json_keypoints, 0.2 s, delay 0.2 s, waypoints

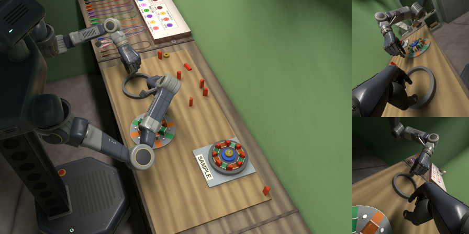R 473 27 893, -2 13 -99, -12 98 13, 12, tips 15 27 125, 15 66 125, 6 43 75, -10 40 66, -21 39 59. L 421 213 872, 4 -17 -98, -32 93 -17, 17, tips 15 -24 124, 15 -70 126, 6 -43 74, -10 -40 66, -21 -40 59. Base. Camera 221 -947 2011, 21 58 -79, 94 -34 0
{"right": {"points": [475.6, 11.0, 1012.0, 474.9, 11.0, 890.9, 471.0, 42.9, 895.3], "thumb": [15.2, 27.1, 124.7], "index": [15.2, 65.8, 125.3], "middle": [5.9, 43.3, 74.6], "ring": [-9.8, 40.2, 65.9], "little": [-21.5, 38.9, 59.5]}, "left": {"points": [416.2, 233.3, 990.1, 415.1, 230.0, 868.8, 427.0, 195.8, 875.2], "thumb": [14.7, -24.4, 123.9], "index": [15.3, -69.6, 125.5], "middle": [5.9, -43.0, 74.1], "ring": [-9.6, -40.0, 66.2], "little": [-21.0, -39.6, 59.3]}, "base": [0.0, 0.0, 0.000]}

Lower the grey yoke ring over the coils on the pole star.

{"right": {"points": [473.7, 79.9, 987.4, 472.7, 84.1, 866.4, 462.1, 114.3, 871.9], "thumb": [14.7, 27.7, 123.9], "index": [14.9, 66.2, 126.0], "middle": [6.6, 43.1, 73.9], "ring": [-9.7, 39.9, 65.7], "little": [-20.8, 38.8, 59.6]}, "left": {"points": [407.6, 262.9, 986.0, 408.8, 259.9, 864.7, 421.2, 225.8, 871.3], "thumb": [13.9, -24.6, 123.9], "index": [15.2, -68.3, 125.4], "middle": [5.8, -43.2, 74.5], "ring": [-9.6, -39.9, 65.5], "little": [-21.0, -38.6, 59.3]}, "base": [0.4, -0.6, 0.000]}
